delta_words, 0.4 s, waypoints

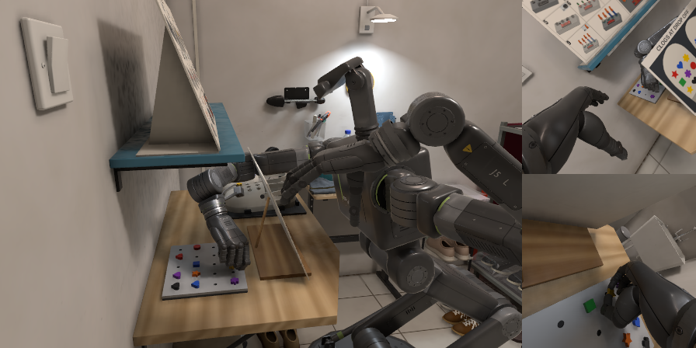R -73 495 811, -6 99 -9, 70 -2 -71, 2, tips 18 34 106, 18 58 107, 7 44 67, -10 41 59, -21 40 54. L 101 236 581, -26 96 9, 91 28 -30, 96, tips 15 12 123, 21 -106 124, 4 -106 125, -13 -107 122, -28 -104 102. Base. Camera 514, 0 29 96, 100 1 0

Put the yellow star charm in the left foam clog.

R left 32 up 25 away 59 tipnear 2 cw 4 tipright 4 close 2t500501499i501497499m500500501r500501501l501500501 L right 0 tipaway 0 B500500500
